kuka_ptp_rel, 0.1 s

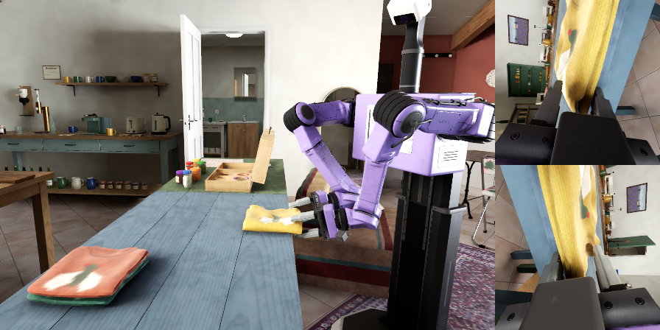R joints 94 -8 30 120 -85 -147 142, 410 -118 816, 90 -34 -26, 23 -12 97, 47. L joints 101 1 24 114 -49 89 -143, 477 2 816, 77 -59 -26, -22 13 -97, 45. Torso joints 734. Base. Camera 1021 829 1197, -40 -90 -19, -91 41 0

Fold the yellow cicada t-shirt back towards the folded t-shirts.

R: PTP_REL {A1 0.02, A2 0.19, A3 0.08, A4 -0.05, A5 -0.14, A6 0.11, A7 -0.64}
R: GRIP(41.6)
L: PTP_REL {A1 0.18, A2 -0.04, A3 0.04, A4 0.11, A5 0.55, A6 -0.49, A7 -0.05}
L: GRIP(40.0)
